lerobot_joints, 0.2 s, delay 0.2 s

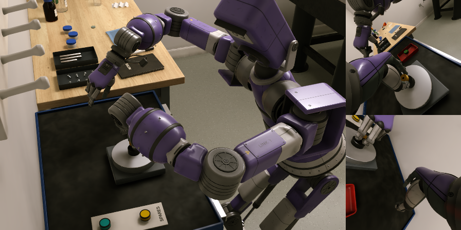R joints 130 67 -92 111 77 -56 3, 563 -245 125, 29 -18 -94, 75 65 10, 35, tips 16 12 124, 15 81 125, 6 43 74, -10 40 66. L joints 118 25 -79 85 113 -72 -40, 494 -36 93, 0 1 -100, 16 99 1, 18, tips 17 -29 124, 24 -62 125, 6 -63 125, -10 -43 56. Torso joints 421. Base. Camera 665 862 888, -25 -75 -61, -95 32 -1
{"right_j1.pos": 130.3, "right_j2.pos": 66.5, "right_j3.pos": -91.8, "right_j4.pos": 110.5, "right_j5.pos": 77.3, "right_j6.pos": -56.1, "right_j7.pos": 3.1, "right_grip.pos": 36, "right_thumb_x.pos": 15.5, "right_thumb_y.pos": 12.1, "right_thumb_z.pos": 124.4, "right_index_x.pos": 15.1, "right_index_y.pos": 80.9, "right_index_z.pos": 125.2, "right_middle_x.pos": 6.3, "right_middle_y.pos": 43.5, "right_middle_z.pos": 74.0, "right_ring_x.pos": -9.9, "right_ring_y.pos": 40.5, "right_ring_z.pos": 65.9, "left_j1.pos": 117.6, "left_j2.pos": 24.5, "left_j3.pos": -79.1, "left_j4.pos": 85.3, "left_j5.pos": 112.6, "left_j6.pos": -72.4, "left_j7.pos": -39.9, "left_grip.pos": 19, "left_thumb_x.pos": 16.5, "left_thumb_y.pos": -29.3, "left_thumb_z.pos": 124.1, "left_index_x.pos": 24.0, "left_index_y.pos": -61.7, "left_index_z.pos": 125.1, "left_middle_x.pos": 5.6, "left_middle_y.pos": -62.9, "left_middle_z.pos": 124.8, "left_ring_x.pos": -10.0, "left_ring_y.pos": -42.6, "left_ring_z.pos": 56.2, "t1.pos": 421.1, "forward.pos": 0.0, "left.pos": 0.0, "turn_left.pos": 0.0}

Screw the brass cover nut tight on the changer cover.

{"right_j1.pos": 130.3, "right_j2.pos": 66.5, "right_j3.pos": -91.8, "right_j4.pos": 110.5, "right_j5.pos": 77.3, "right_j6.pos": -56.1, "right_j7.pos": 3.1, "right_grip.pos": 37, "right_thumb_x.pos": 15.7, "right_thumb_y.pos": 12.0, "right_thumb_z.pos": 124.4, "right_index_x.pos": 15.3, "right_index_y.pos": 80.6, "right_index_z.pos": 125.3, "right_middle_x.pos": 6.3, "right_middle_y.pos": 43.5, "right_middle_z.pos": 74.1, "right_ring_x.pos": -9.9, "right_ring_y.pos": 40.5, "right_ring_z.pos": 65.8, "left_j1.pos": 116.1, "left_j2.pos": 18.9, "left_j3.pos": -76.3, "left_j4.pos": 74.9, "left_j5.pos": 117.5, "left_j6.pos": -83.5, "left_j7.pos": -58.7, "left_grip.pos": 23, "left_thumb_x.pos": 16.3, "left_thumb_y.pos": -26.2, "left_thumb_z.pos": 124.3, "left_index_x.pos": 24.2, "left_index_y.pos": -63.1, "left_index_z.pos": 125.2, "left_middle_x.pos": 5.6, "left_middle_y.pos": -65.1, "left_middle_z.pos": 124.9, "left_ring_x.pos": -10.0, "left_ring_y.pos": -41.6, "left_ring_z.pos": 56.2, "t1.pos": 421.1, "forward.pos": 0.0, "left.pos": 0.0, "turn_left.pos": 0.0}
